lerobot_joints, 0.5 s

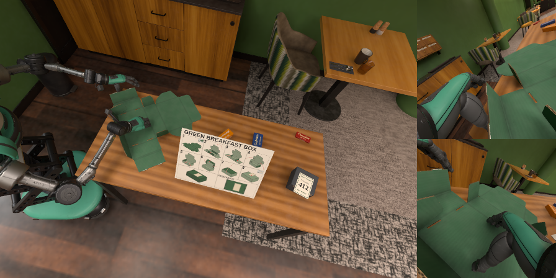R joints 51 37 -36 96 48 -63 29, 619 -131 18, 0 30 -95, 98 17 5, 96, tips 15 -11 122, 21 104 125, 4 106 125, -13 107 121, -28 104 102. L joints 69 39 -64 98 22 -57 67, 671 96 60, 34 -19 -92, -94 -4 -33, 96, tips 17 8 123, 21 -106 124, 4 -106 125, -13 -107 122, -28 -104 102. Torso joints 168. Base. Camera 566 -849 1065, 31 38 -87, 86 -51 9
{"right_j1.pos": 50.6, "right_j2.pos": 36.6, "right_j3.pos": -36.2, "right_j4.pos": 95.9, "right_j5.pos": 48.0, "right_j6.pos": -63.2, "right_j7.pos": 29.4, "right_grip.pos": 100, "right_thumb_x.pos": 14.9, "right_thumb_y.pos": -10.9, "right_thumb_z.pos": 122.3, "right_index_x.pos": 21.2, "right_index_y.pos": 104.3, "right_index_z.pos": 124.7, "right_middle_x.pos": 3.8, "right_middle_y.pos": 106.1, "right_middle_z.pos": 125.2, "right_ring_x.pos": -12.8, "right_ring_y.pos": 106.6, "right_ring_z.pos": 121.3, "right_little_x.pos": -27.9, "right_little_y.pos": 104.1, "right_little_z.pos": 102.3, "left_j1.pos": 69.3, "left_j2.pos": 38.5, "left_j3.pos": -63.5, "left_j4.pos": 97.6, "left_j5.pos": 21.7, "left_j6.pos": -56.7, "left_j7.pos": 67.1, "left_grip.pos": 100, "left_thumb_x.pos": 16.5, "left_thumb_y.pos": 8.3, "left_thumb_z.pos": 122.7, "left_index_x.pos": 21.1, "left_index_y.pos": -105.6, "left_index_z.pos": 124.3, "left_middle_x.pos": 4.0, "left_middle_y.pos": -106.3, "left_middle_z.pos": 125.4, "left_ring_x.pos": -12.9, "left_ring_y.pos": -107.3, "left_ring_z.pos": 121.9, "left_little_x.pos": -27.9, "left_little_y.pos": -104.5, "left_little_z.pos": 102.1, "t1.pos": 168.4, "forward.pos": 0.0, "left.pos": 0.0, "turn_left.pos": 0.0}

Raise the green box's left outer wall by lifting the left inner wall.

{"right_j1.pos": 50.1, "right_j2.pos": 36.3, "right_j3.pos": -36.7, "right_j4.pos": 94.9, "right_j5.pos": 48.0, "right_j6.pos": -62.5, "right_j7.pos": 28.8, "right_grip.pos": 100, "right_thumb_x.pos": 12.4, "right_thumb_y.pos": -8.0, "right_thumb_z.pos": 122.8, "right_index_x.pos": 21.3, "right_index_y.pos": 105.6, "right_index_z.pos": 123.5, "right_middle_x.pos": 2.9, "right_middle_y.pos": 106.1, "right_middle_z.pos": 126.2, "right_ring_x.pos": -13.0, "right_ring_y.pos": 106.5, "right_ring_z.pos": 121.9, "right_little_x.pos": -27.6, "right_little_y.pos": 103.9, "right_little_z.pos": 102.6, "left_j1.pos": 65.8, "left_j2.pos": 38.3, "left_j3.pos": -62.2, "left_j4.pos": 95.7, "left_j5.pos": 20.7, "left_j6.pos": -50.8, "left_j7.pos": 69.9, "left_grip.pos": 100, "left_thumb_x.pos": 17.7, "left_thumb_y.pos": 8.3, "left_thumb_z.pos": 122.7, "left_index_x.pos": 21.1, "left_index_y.pos": -105.8, "left_index_z.pos": 124.3, "left_middle_x.pos": 4.1, "left_middle_y.pos": -106.4, "left_middle_z.pos": 125.4, "left_ring_x.pos": -12.8, "left_ring_y.pos": -107.3, "left_ring_z.pos": 122.0, "left_little_x.pos": -28.5, "left_little_y.pos": -104.5, "left_little_z.pos": 101.8, "t1.pos": 167.8, "forward.pos": 0.0, "left.pos": 0.0, "turn_left.pos": 0.0}
